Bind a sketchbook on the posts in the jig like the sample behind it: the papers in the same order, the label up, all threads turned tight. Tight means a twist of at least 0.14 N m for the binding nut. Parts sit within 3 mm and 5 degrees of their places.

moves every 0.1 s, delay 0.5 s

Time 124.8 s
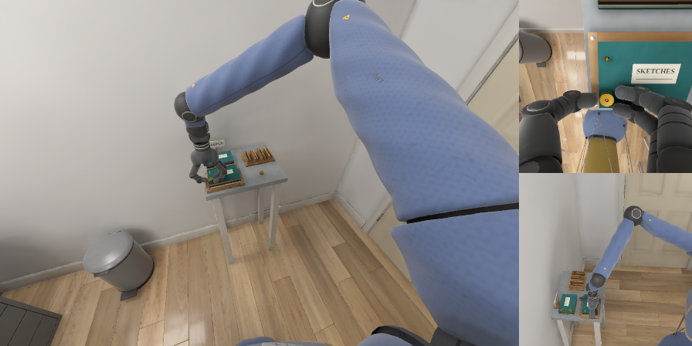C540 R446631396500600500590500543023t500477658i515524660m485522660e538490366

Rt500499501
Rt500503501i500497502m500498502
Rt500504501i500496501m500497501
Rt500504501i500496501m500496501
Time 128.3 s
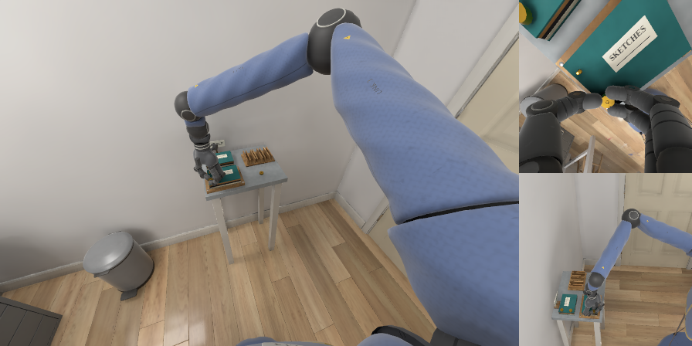C540 R446632397500600500588500453007t500482657i515509657m485515659e544502372

Rt500493503i500507502m500507502
Ri500504502m500505502
R500498499t500497502
R500494499
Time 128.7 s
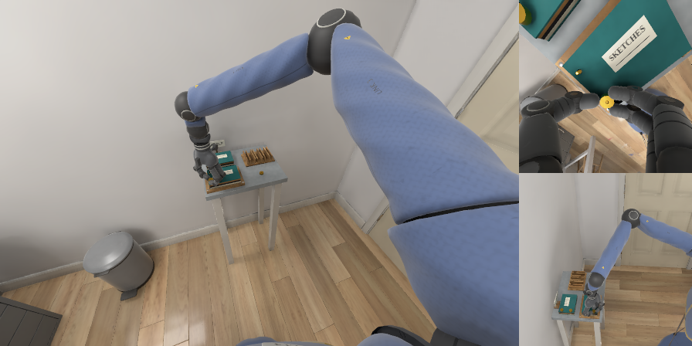C540 R446632397499600500588500453023t500476657i515521659m485522659e544502372

R506487503t500503500i500501500m500501500
R516479507t500507497i500497498m500496498
R530476512t500509496i500494497m500493497
R544479517t500500499i500499500m500499500e536485496
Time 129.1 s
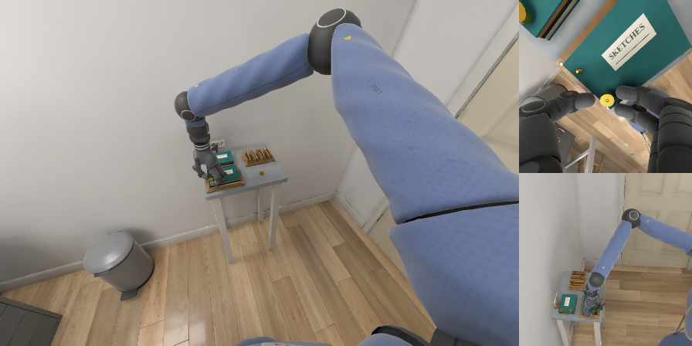C540 R446632397499600500588500453033t500471660i515526660m485527661e544502372

R553485520t500501500i500498500m500498500
R556492522t500497501i500501501m500500501
R556500522500500499500t500501500i500498500m500497500
R556509522t500499501i500500501m500501501
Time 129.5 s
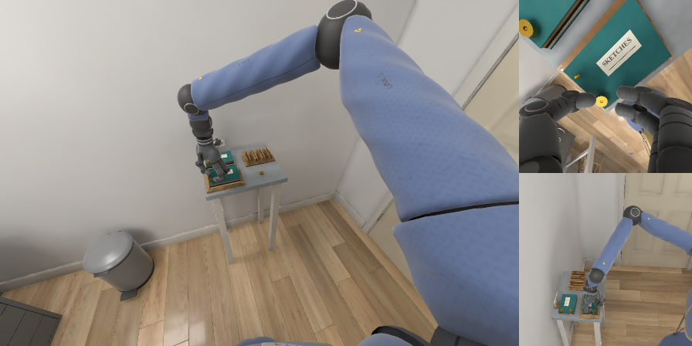C540 R453625400499600500588501452024t500477657i515524659m485524659e552497371

R554516521t500499501e536510499
R552523520e533513500
R544524516e527515501
R533521512
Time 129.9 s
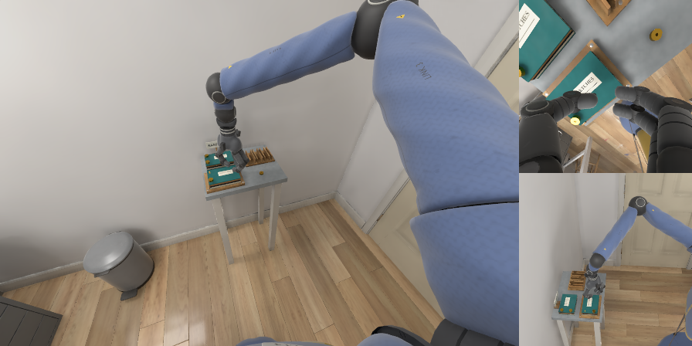C540 R480622411499600500588500453023t500476658i515523659m485522660e571494369

R520513507
R508505502
hold
R498498499
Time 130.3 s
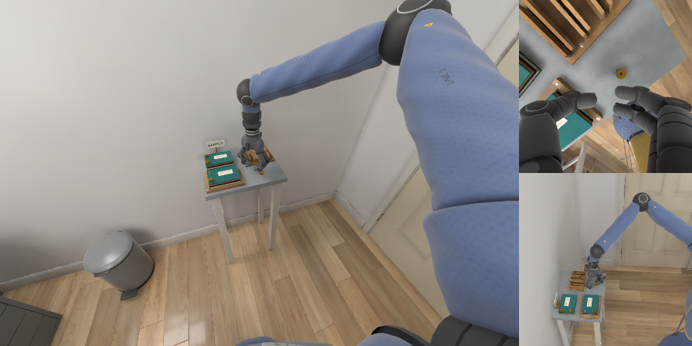C540 R500632419499600500588500452025t500475658i515523660m485523660e586498368

hold
R499501499
R499504499
R498508499
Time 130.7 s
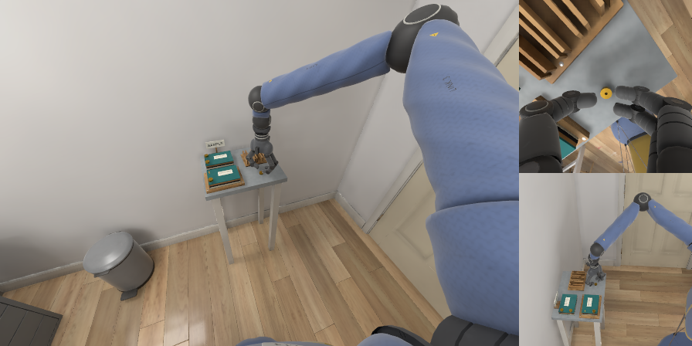C540 R504634420500600500588500452025t500475658i515523660m485523660e589501368

R498510499
R499511498
R499510499
R499508499
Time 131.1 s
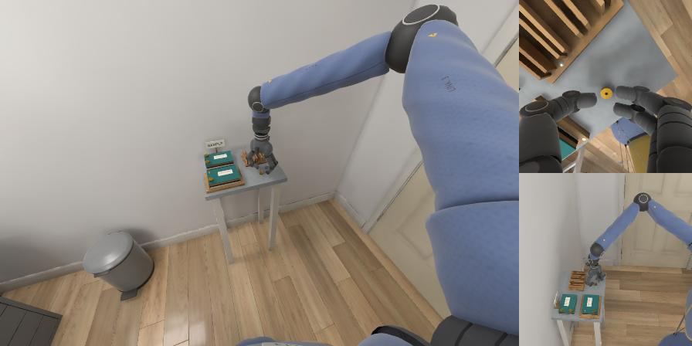C540 R504635420500600500588500452025t500475658i515523660m485523660e589501369

R499505499
R499503499
hold
hold
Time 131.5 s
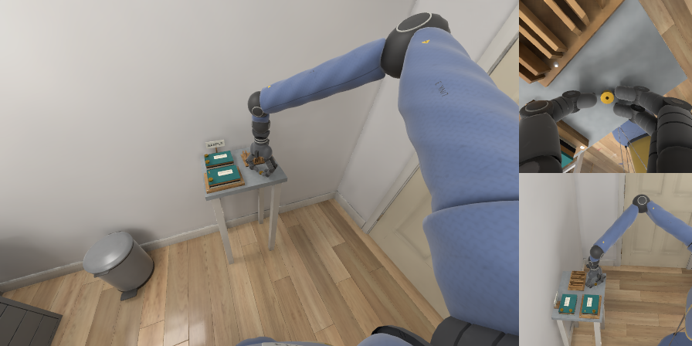C540 R504640420500600500588500452025t500475658i515523660m485523660e588504370

Rt500505500i500495500m500495500
hold
hold
Rt500503501i500496501m500496501
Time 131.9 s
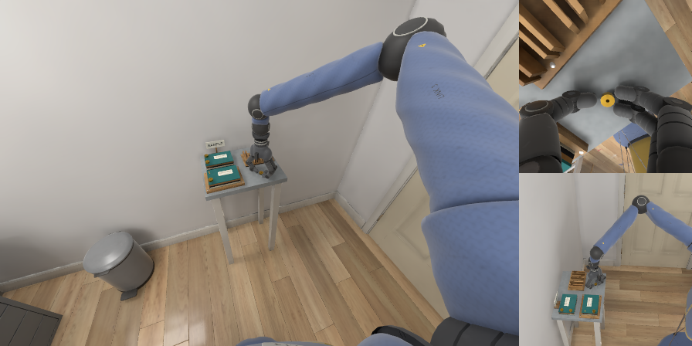C540 R504642421500600500588500452025t500475658i515523660m485524660e588505370

Ri500496501m500496501
Rt500503501i500496501m500496501
Rt500503500i500495500m500495500
Rt500499500i500499500m500501500
Rt500500499m500499499
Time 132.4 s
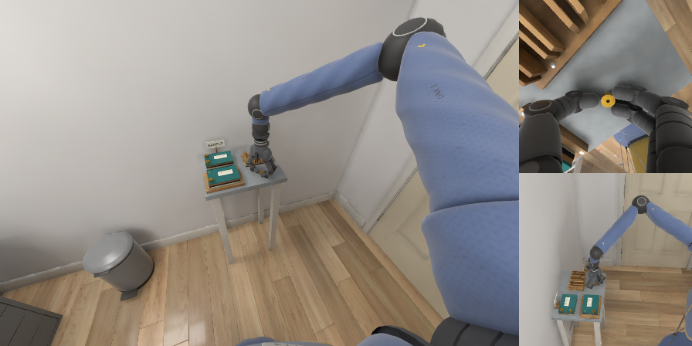C540 R504642421500600500588500452016t500480658i515518659m485519659e588505370

Rt500502498i500499499m500499499
Rt500502499
hold
Rt500502500
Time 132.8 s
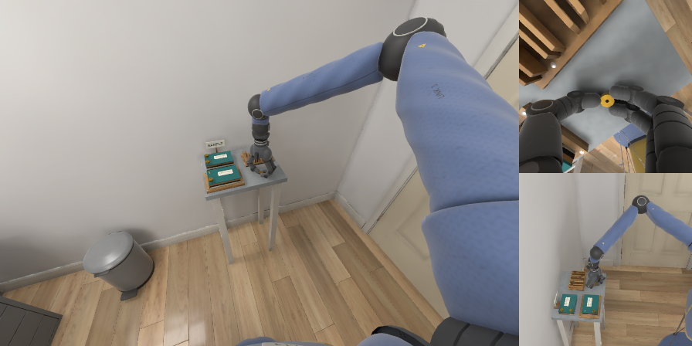C540 R503642421500600500588500452010t500482659i515514660m485515660e588505370

hold
hold
R500499499
R500496499
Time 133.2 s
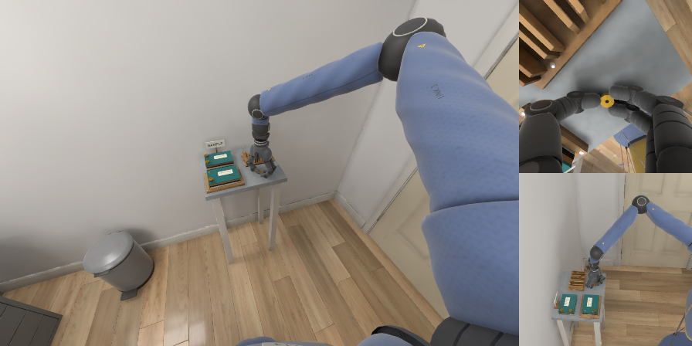C540 R504642421500600500588500452010t500482658i515514659m485515659e588505370

R499492499
R497487499501499500500
R493481498501495500500
R488476497500490500500e488484497
R481472495500484499500
R475471494500477499500
R468476493500470500500
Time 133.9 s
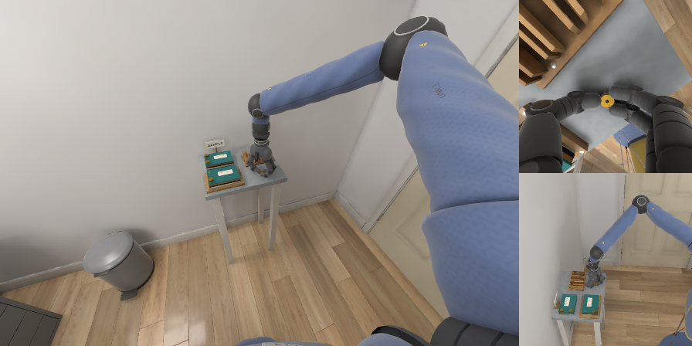C540 R503640420500600500588500453010t500482658i515515659m485516659e588504369

R461484492500464500500
R454491491500458500500
R448497490500453500500e448488498
R446499490500451500500
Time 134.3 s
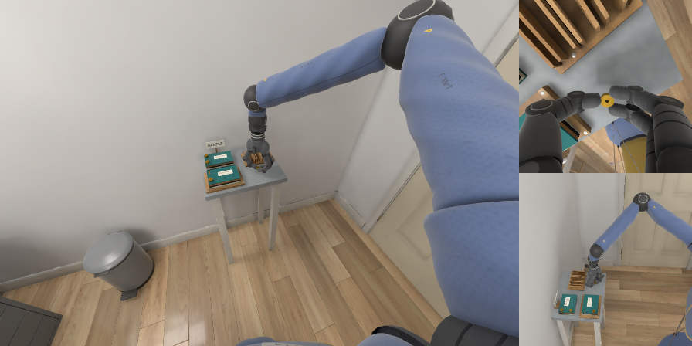C540 R496629419500600501597500475010t500482658i515515659m485516659e582495367

R446498489500450500500
R446499489500450500500t500502499i500498499m500497499
R448499489501452501500
R458499492501461501500
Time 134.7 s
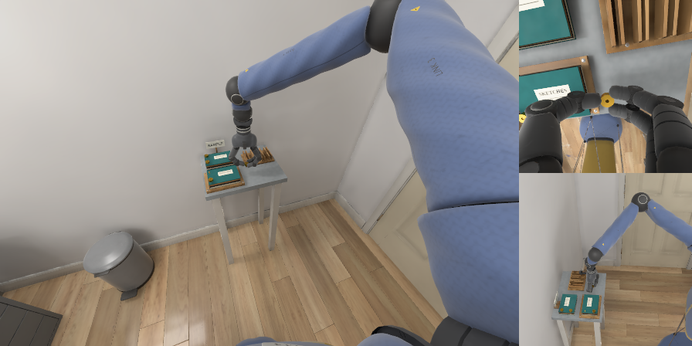C540 R480625416500600500596500527010t500482658i515515659m485516659e564488366

R470499494500472500500
R484499496500485500500
hold
hold
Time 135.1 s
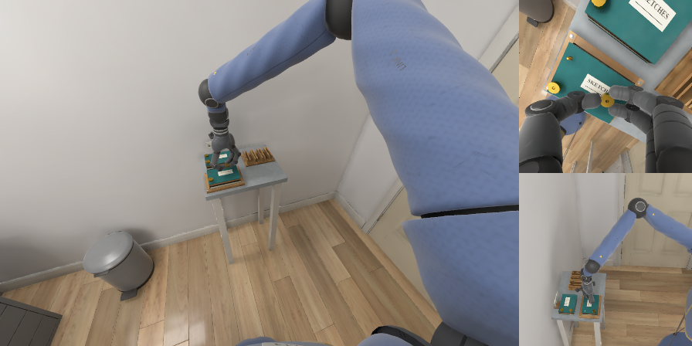C540 R455625412500600500545500589010t500482658i515514659m485515659e541483363

hold
R497500499
R493502499
R490504499
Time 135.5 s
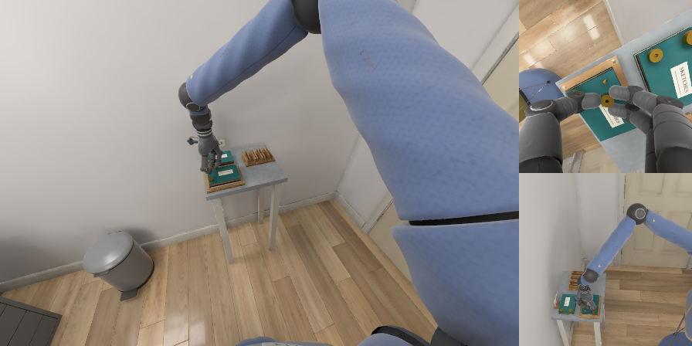C540 R447625410500600500520500598010t500482658i515514659m485515659e532482361

R488506499
R490506499
R494506499
R497505499
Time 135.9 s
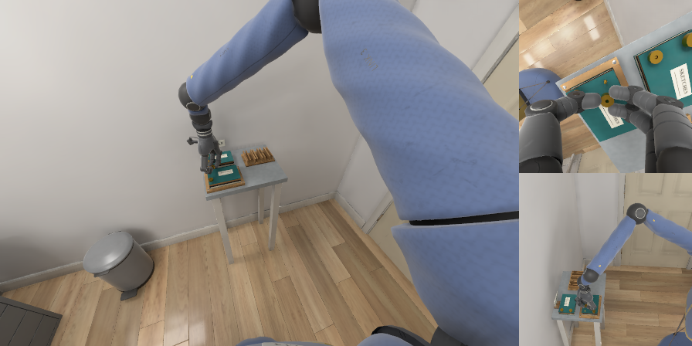C540 R445625410500600500520500598010t500482658i515514659m485515659e531482361

R499504499
R499503499
R499503499
R499503499
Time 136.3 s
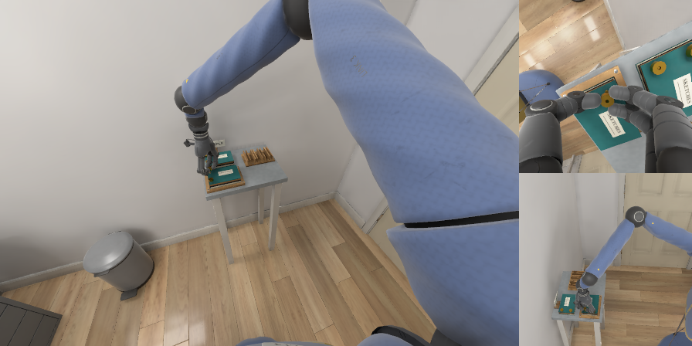C540 R442629410500600500520500598010t500482658i515514659m485515659e528485361

hold
R499500499
Ri500499500m500499500
hold
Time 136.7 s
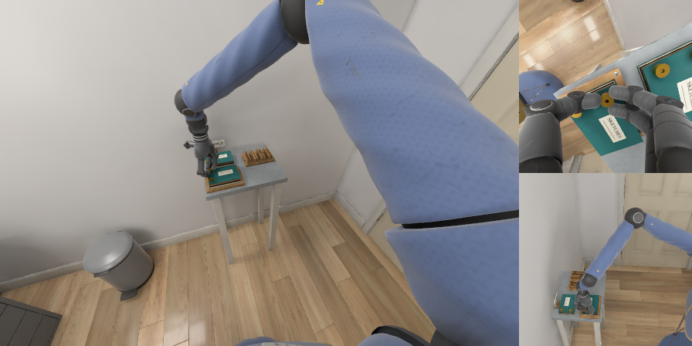C540 R442630410500600500520500598010t500482658i515514659m485515659e527487362

Rt500501500
R500499499500503500500t500502500i500498500m500498500
R499499499500522500500t500503499i500497499m500497499
R499499499500542500500t500504498
R500499500500552500500m500496498
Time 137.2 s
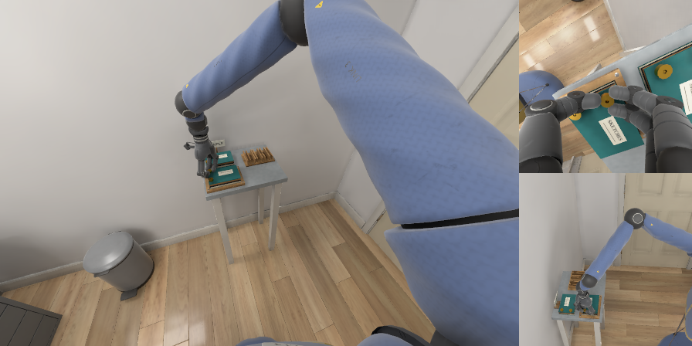C540 R442631410500600500520500598010t500482658i515514659m485515660e527487362

R500499500500554500500t500505498i500496499m500495498
R500499499500554500500i500496498e508522511
R500499499500554500500t500505497
R500499499500553500500
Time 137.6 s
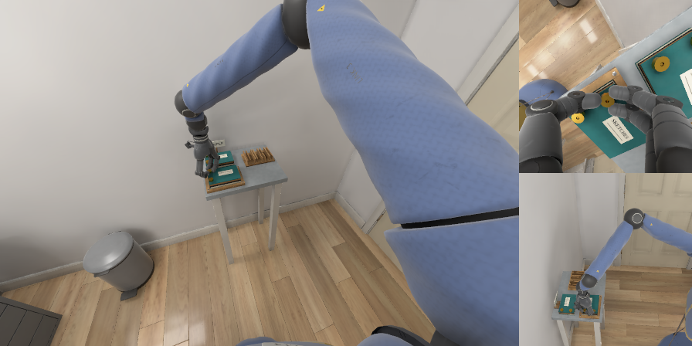C540 R441631410500600500550500587009t500483658i515514660m485515660e530491365

R501499500500552500500
R501499499500551500500
R501499499500551499500
R501499499500551499500e502519506
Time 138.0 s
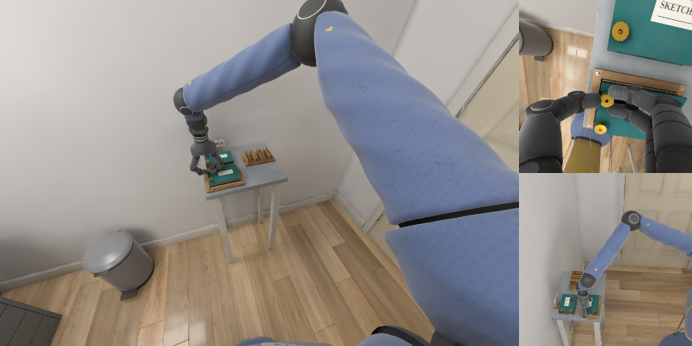C540 R441631411500600500597500524008t500483658i515513660m485514660e535499369

R501499498500551500500
R501499498501551500500
R501499498500551500500
R501499498500551500500
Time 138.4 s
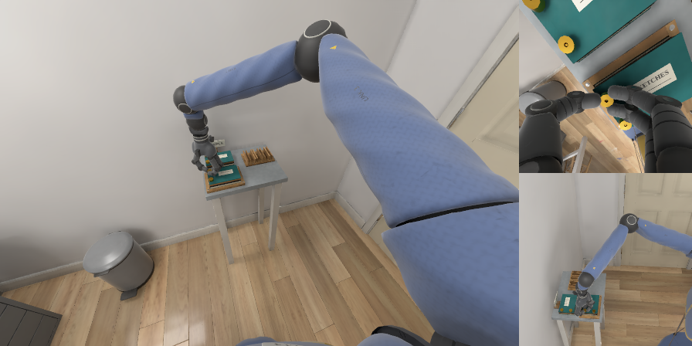C540 R442631411500600500586500449009t500482658i515513659m485513659e539509373

R501499497500550500500e502517504
R501499497500549500500
R501499497500549500500
R500500497500549500500
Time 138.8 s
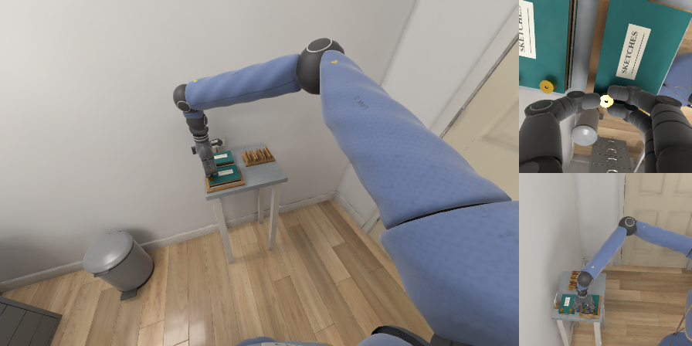C540 R442631411500600500518500402009t500482658i515512659m485513659e541516376

R500500497500548500500i500499499
R500500497500546500500e500515503
R500499497500544500500e498500500
R499499497500545500500e498496499
